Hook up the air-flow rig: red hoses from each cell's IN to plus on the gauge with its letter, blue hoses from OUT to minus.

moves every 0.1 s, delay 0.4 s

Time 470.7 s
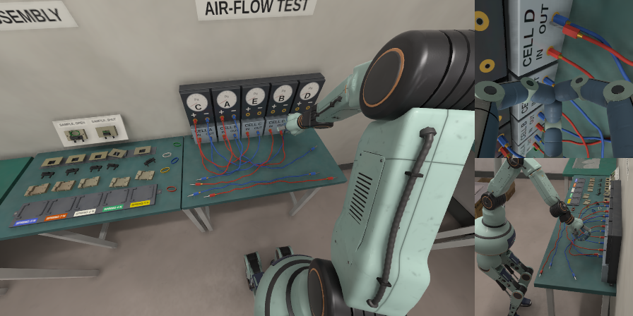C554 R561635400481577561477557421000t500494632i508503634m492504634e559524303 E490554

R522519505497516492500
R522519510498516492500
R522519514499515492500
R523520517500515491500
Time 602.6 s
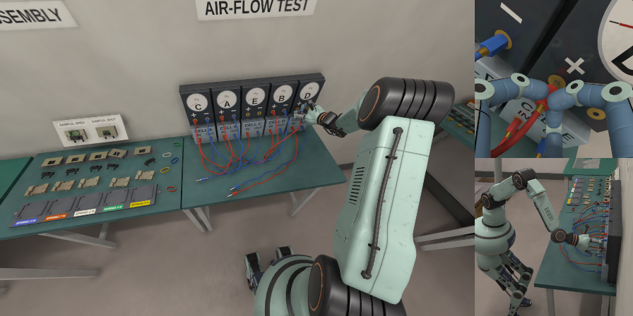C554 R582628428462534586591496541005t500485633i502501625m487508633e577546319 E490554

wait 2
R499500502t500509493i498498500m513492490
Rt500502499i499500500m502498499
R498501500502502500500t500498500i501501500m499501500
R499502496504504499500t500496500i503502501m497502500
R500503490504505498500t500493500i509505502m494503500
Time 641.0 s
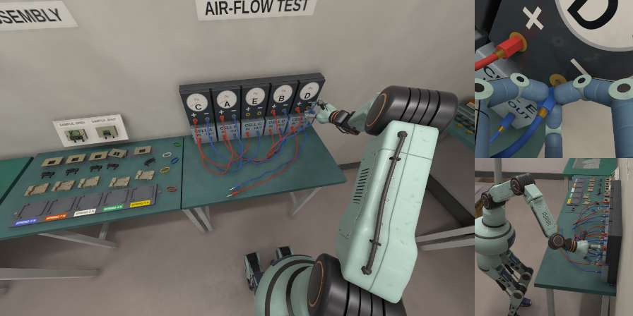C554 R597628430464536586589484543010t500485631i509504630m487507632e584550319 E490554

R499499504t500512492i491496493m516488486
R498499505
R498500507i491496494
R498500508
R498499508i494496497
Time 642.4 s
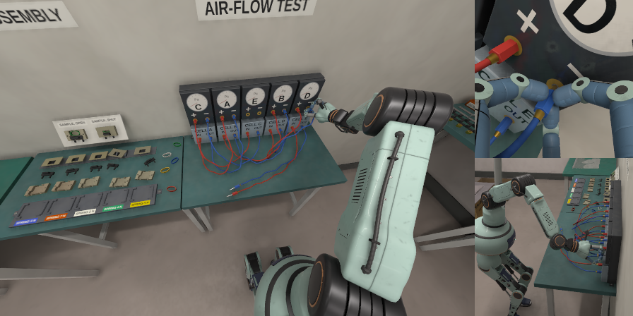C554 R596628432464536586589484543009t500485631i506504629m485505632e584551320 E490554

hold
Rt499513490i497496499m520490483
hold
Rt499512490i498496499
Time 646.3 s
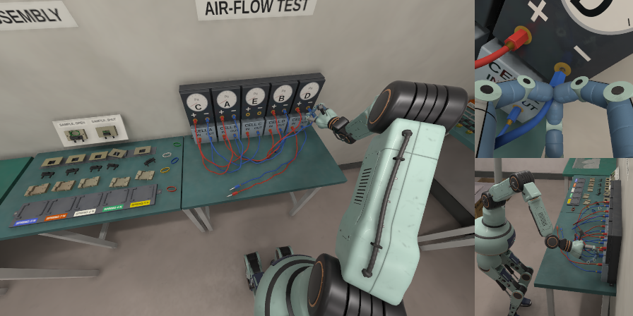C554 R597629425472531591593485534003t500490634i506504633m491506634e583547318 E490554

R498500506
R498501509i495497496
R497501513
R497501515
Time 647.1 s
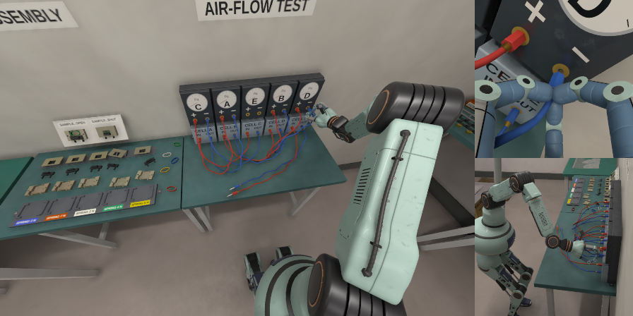C554 R597628427472531591593485534002t500490633i506503631m490505633e583548319 E490554

Rt500507497i496498499m509497497
hold
hold
hold
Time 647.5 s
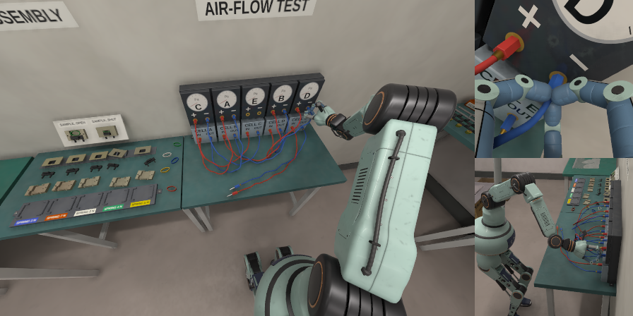C554 R597628431472531591593485534003t500489633i505503630m489504632e583549320 E490554

R498501511t500507498m508497497
R498501508
R499501504
R499501500
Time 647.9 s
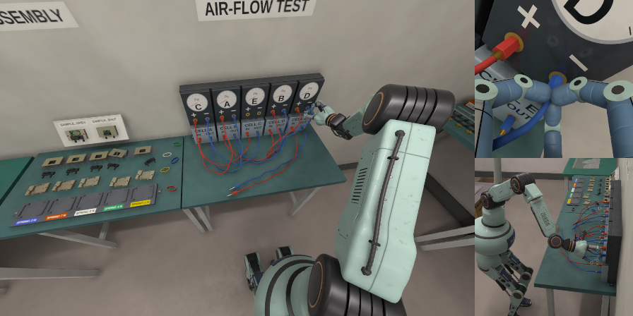C554 R597628431472531591593485534003t500488632i505502629m489505632e583550321 E490554

R500501497t500508497i495498498m509496496
R500502495i495497497m510495495
R501501495t500508496i494496496
R501501496t500506496i495497497m508495495
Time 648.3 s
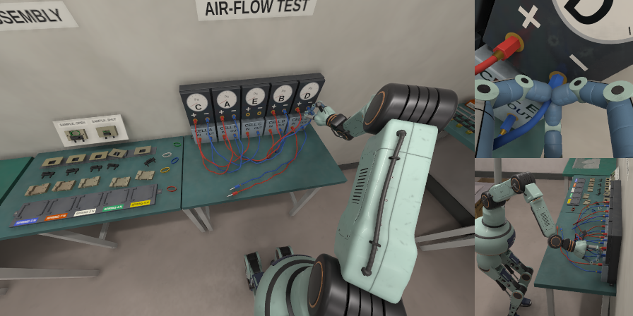C554 R597628429472531591593485534003t500489633i505503631m490505633e583549319 E490554

Rt500501497i500499499m504497496
Rt500494498i508504500m497502497
Rt500489499i513507501m492505498
Rt500489498m491505498
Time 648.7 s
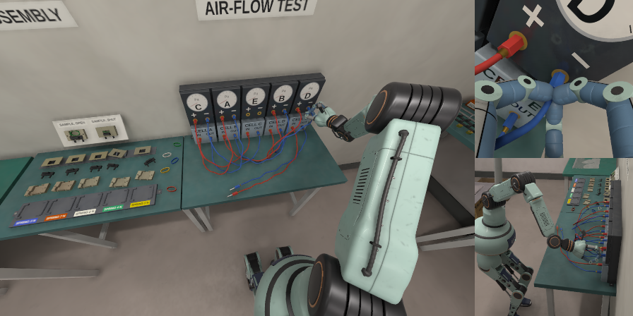C554 R597628428472530591593485534002t500491634i505503632m490506634e583548318 E490554

hold
Rt500497499i504502500
hold
Rt500500501
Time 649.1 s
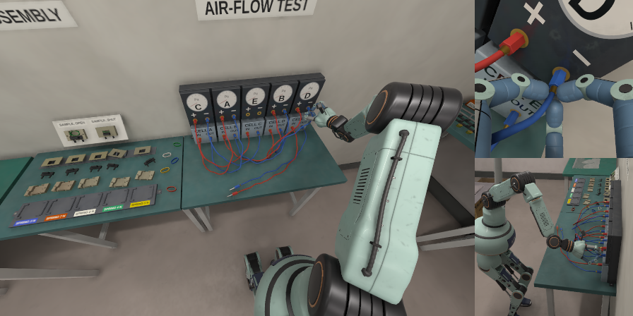C554 R597629427472531591593485534015t500483633i513507632m487508632e583548318 E490554

hold
Rm500499500
R500498499
R501495497
R501487494
R501479491501500499500
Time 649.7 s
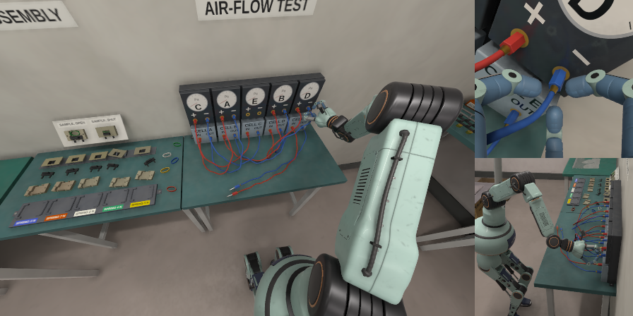C554 R597629427472531591593485534027t500478633i519511633m481511632e583548318 E490554

R501471485501500497500
R501470477500499495500
R496480463497497493500
R489495453494494493500
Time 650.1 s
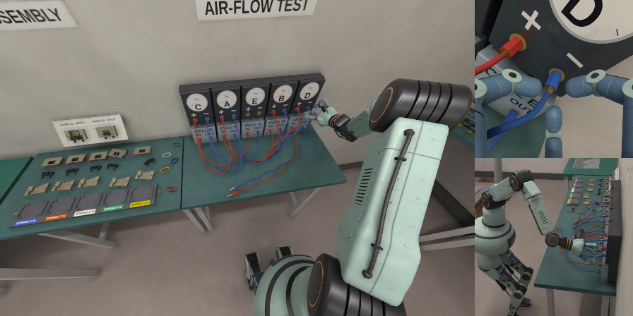C554 R597625425472530591593485534027t500478633i519511632m481511632e582545317 E490554

R484504450492492493500
R481507451492490492500
R475509455492488491500
R470511460493485491500
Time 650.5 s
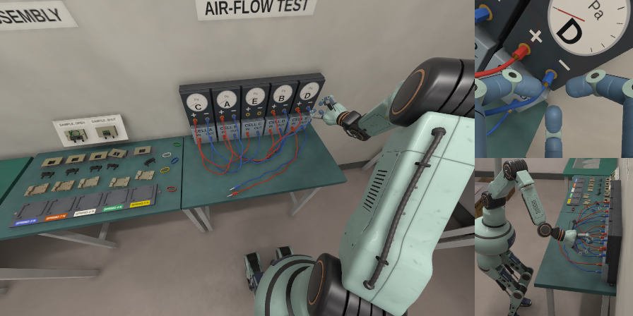C554 R596615413472535590591478536027t500478633i519511633m481511632e579533308 E490554

R468512465494484492500
R467512469495483492500
R467511474496482492500
R468511477496482492500
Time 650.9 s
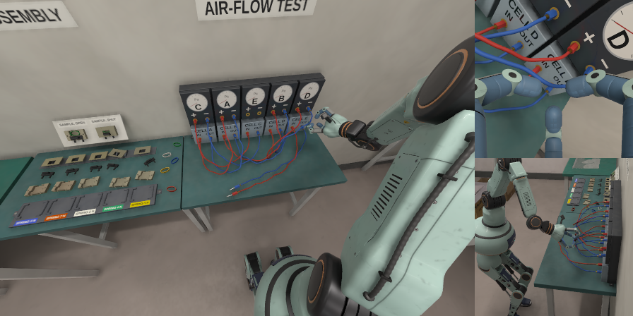C554 R587619392465548581581472552027t500478633i519511632m481510632e575523298 E490554

R470510480497482493500
R470510481498482493500
R470510482498482494500
R471509483498482494500
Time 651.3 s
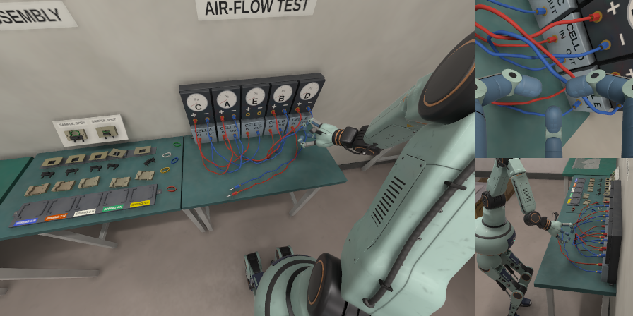C554 R572624379453557567562467571027t500478633i519511632m481510632e571520294 E490554

R472509484499481494500
R472508485499481494500
R473508486499482495500
R473508486500482495500
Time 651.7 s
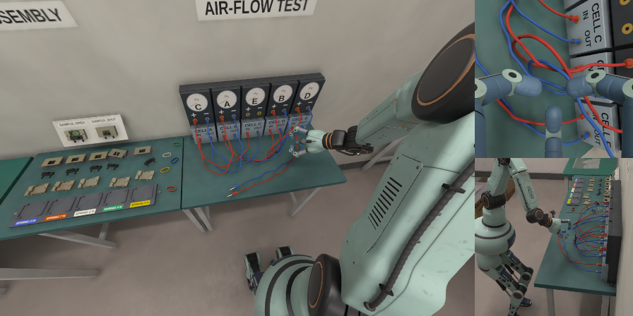C554 R559629370444565552538464585027t500478633i519511632m481510632e568518294 E490554

R473509485500482496500
R473508485500482496500
R473508485500481496500
R473508485501481496500
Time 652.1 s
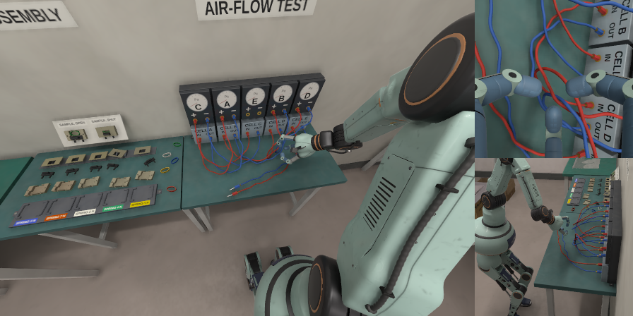C554 R547632363438570535510462592027t500478633i519511632m481510632e564518295 E490554

R473509485501481497500
R473509484500481497500
R473509484500482497500
R473508484501482498500
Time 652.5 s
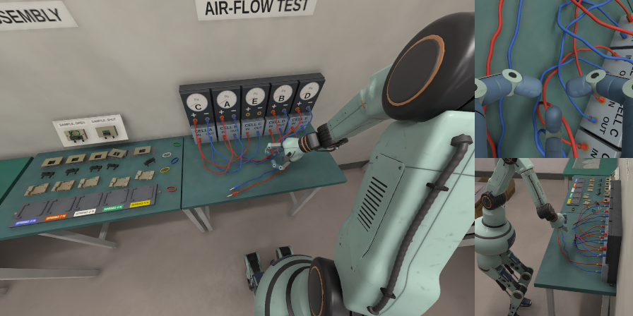C554 R535636356436574518482462591027t500478633i519511632m481510632e560519296 E490554

R473508483501481498500
R473509481500481498500
R473512480499482499500
R475516480498482499500
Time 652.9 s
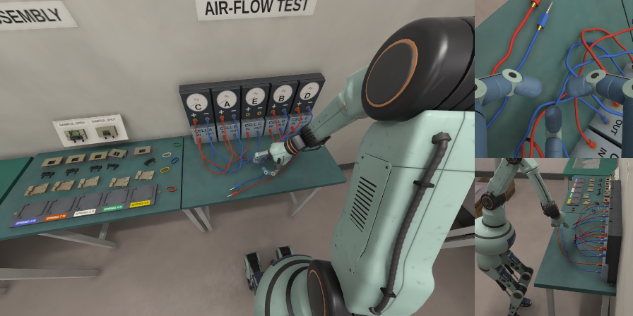C554 R523640349437577501456463582027t500478633i519511632m481510632e555521299 E490554

R480523484498484499500
R485529489497487499500
R490528494496492499500
R495522497496496499500
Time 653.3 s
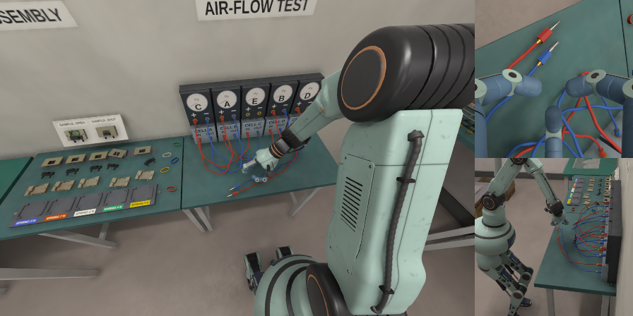C554 R512645340441579484434464566027t500478633i519511632m481510632e549523302 E490554

R499512498
R500504500
hold
hold
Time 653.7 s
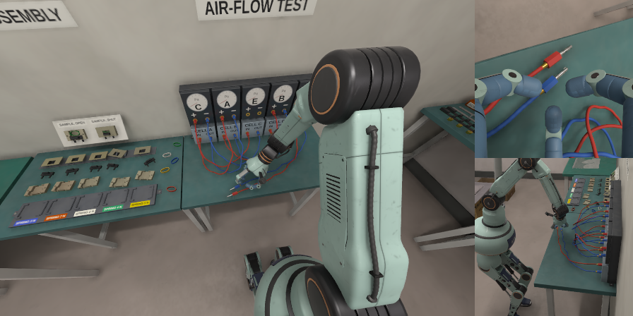C554 R506656335446579470423468556027t500478633i519511632m481510632e544531310 E490554

R496503501501502500500
R491507503501503500500t500503499i497498499m503499499
R488509504501503501500t500502499i498499500m502499500
R488510504501504500500t500502499i497499499m502499499
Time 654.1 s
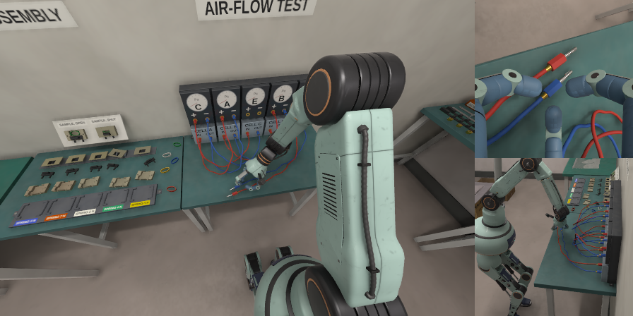C554 R506658335446578469423469556027t500478633i519511632m481510632e543533313 E490554

R490510502500503500500t500499500i500501500m499500501
R493511501t500501499i498499499m502499499
R496510500t500503499i496498498m504498498
R497507500499500500500
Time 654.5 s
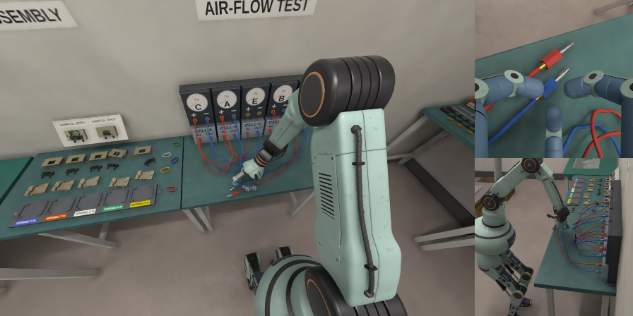C554 R502661336445578472425468558023t500480632i517510632m483510632e542535314 E490554

R496504504t500499501i502501501m499501501
R495501508500499500500
R495500510
R495500510500500500500t500499501
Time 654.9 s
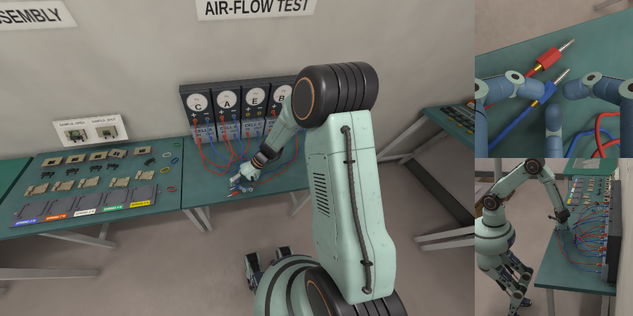C554 R499666337444578473426468560019t500482631i514509631m485509631e540538316 E490554

R495501511
R495501510
R497500506
Rm499500501
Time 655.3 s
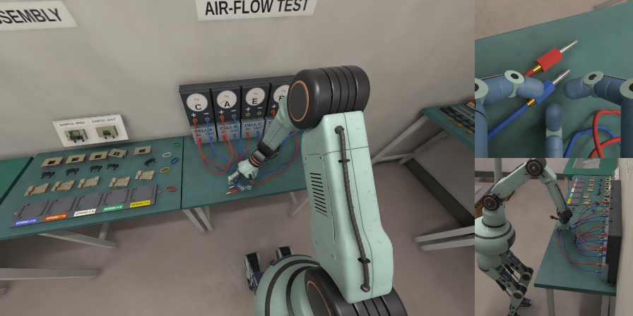C554 R497666340445578472426469559023t500480632i517510632m484510632e539540318 E490554

hold
hold
Rt500501500
R501501500500503500500
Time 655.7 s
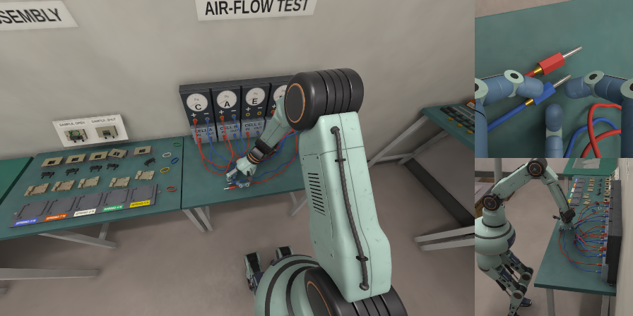C554 R495666343445578472426469560023t500480633i517510632m484510632e538542319 E490554

R503503500500509500500
R504504499500513500500
R504506498501515500500m500501500
R503507498501512500500t500504501i496498501m505498500
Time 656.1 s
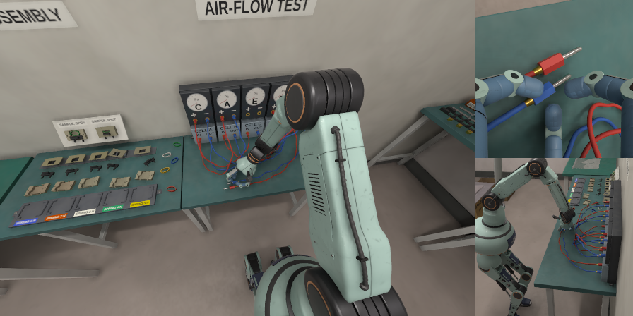C554 R495666343444578472426469560023t500480633i517510632m483509633e538542319 E490554

R502507498
R500506499t500497502i496497500m505497500
R499506500500500501500i495497499m500499499
Ri495497499
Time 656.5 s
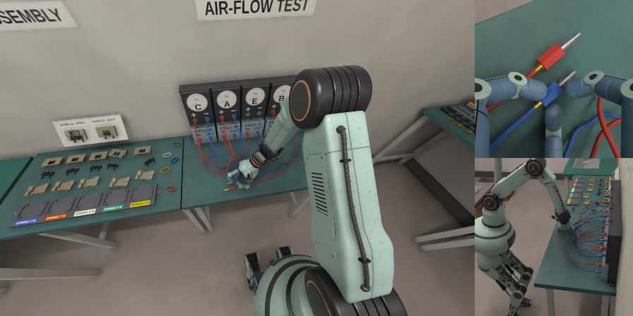C554 R497668344440578483439469573021t500485631i517510632m483510633e539540318 E490554

Rm499499499
R499503500i496498500
R499500500t500497503i499500500m500498500
R499496500t500500502i497498498m504497498
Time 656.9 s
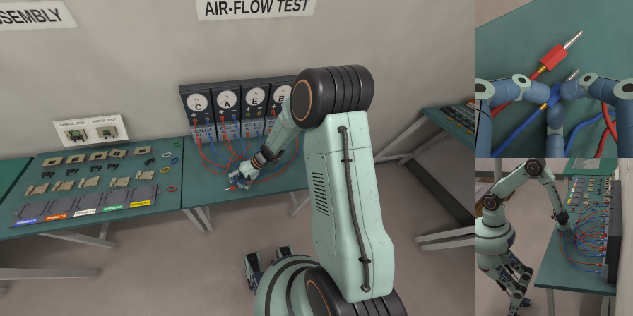C554 R497668344440578485441469574014t500487630i512507633m485510633e540540318 E490554

R500491499t500501501i497498497m505496497
R500491499t500502500i497498497m505497497
R500495500i499499499m503498498
Ri500500501m502498499
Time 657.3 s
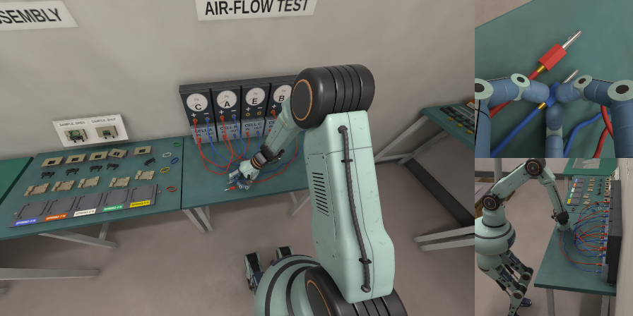C554 R497668343440578485441469574012t500486630i509505632m485509633e540540318 E490554

hold
hold
R497501506
R496503512
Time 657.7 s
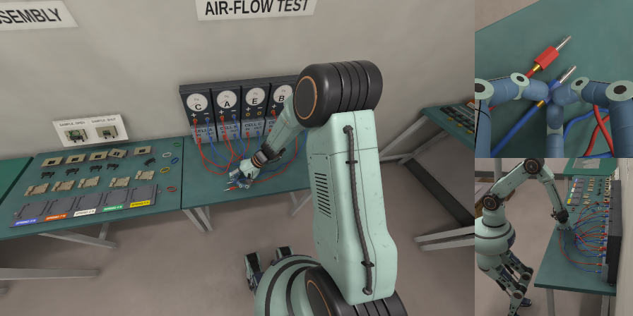C554 R497665343439578485441468574009t500485632i506504630m487509632e540537316 E490554

R497508509
R499511504t500502499
R500507500t500500499i503501500m500498499
Rt500496500i508504501m497500500
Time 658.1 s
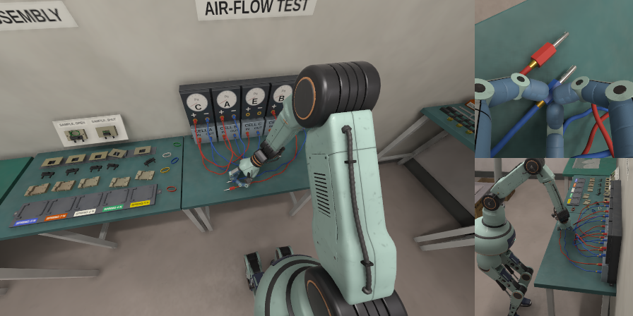C554 R496665345439578485441468574009t500486632i507504631m487509632e540538316 E490554

R500502500t500493501i511506502m495501500
Rt500493501m494501500
Rt500493501i506504501
Rm496501500
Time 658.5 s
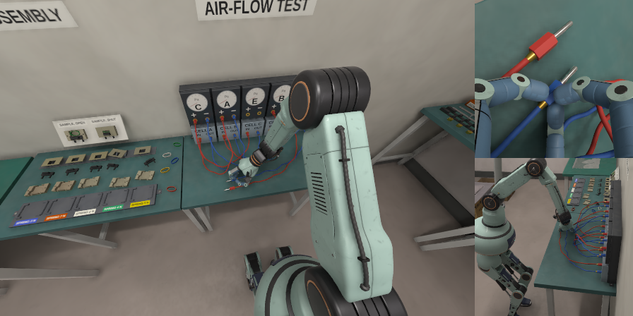C554 R496668347439578485441468574010t500486632i508505631m487510632e540541319 E490554

Rt500495501m497501501
Rm497501501
Rt500496502
R500500500
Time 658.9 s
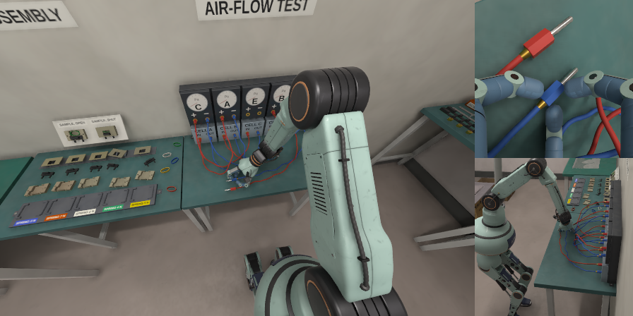C554 R496668347439578485441469574025t500480632i518510633m482511632e540541319 E490554

R500494499
R501488499t500497502m499500501
R505485496t500500501m501499501
R508485493t500503500m502499500
R510486492t500503499
